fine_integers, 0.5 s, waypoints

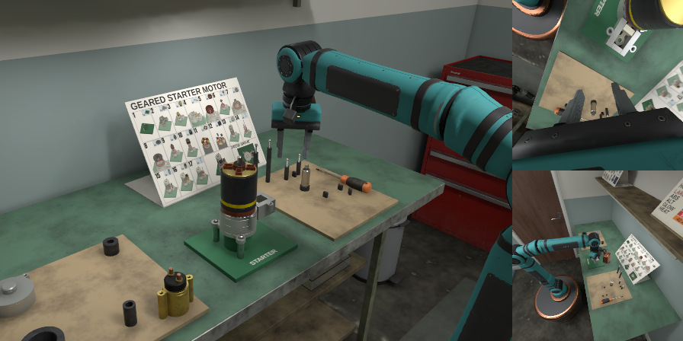R 534 -146 210, 6 -8 -99, 82 57 0, 50. Base. Camera 8 739 654, 52 -73 -44, -80 -59 4
53368,-14625,20998,14071,27024,-673,5030,0,0,0

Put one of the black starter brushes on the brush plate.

49238,-31833,11011,13957,27792,-273,5030,-1,-23,-2
